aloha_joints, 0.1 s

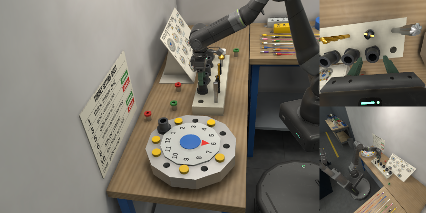R joints 23 35 83 0 62 1, 497 -258 121, 0 0 -100, 41 91 0, 60. Torso joints 454. Base. Camera 781 919 895, -5 -80 -60, -98 16 -13
[0.403, 0.610, 1.441, -0.002, 1.089, 0.015, 0.54, 0.454, 0.000, 0.000, 0.000]

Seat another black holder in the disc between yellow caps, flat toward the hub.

[0.404, 0.632, 1.461, -0.002, 1.048, 0.015, 0.54, 0.454, 0.000, 0.000, 0.000]
